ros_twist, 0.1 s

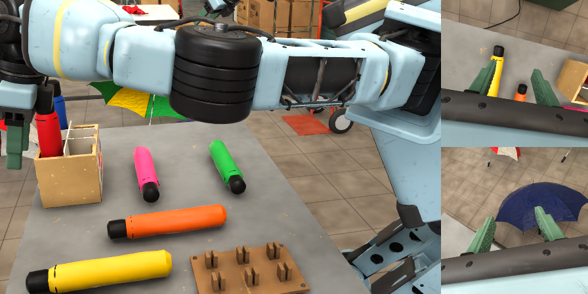R 665 -395 322, 73 -23 -64, -29 -96 2, 65. L 602 501 248, 18 11 -98, 57 -82 1, 58. Base. Camera 81 968 548, 33 -85 -42, -93 -36 1

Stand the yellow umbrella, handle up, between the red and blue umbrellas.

right_twist: {linear: {x: 0.000, y: 0.000, z: 0.000}, angular: {x: 0.00, y: 0.00, z: 0.00}}
right_gripper: {position: 0.065}
left_twist: {linear: {x: -0.071, y: 0.102, z: -0.200}, angular: {x: -0.32, y: 0.44, z: 0.00}}
left_gripper: {position: 0.058}
cmd_vel: {linear: {x: 0.000, y: 0.000}, angular: {z: 0.00}}
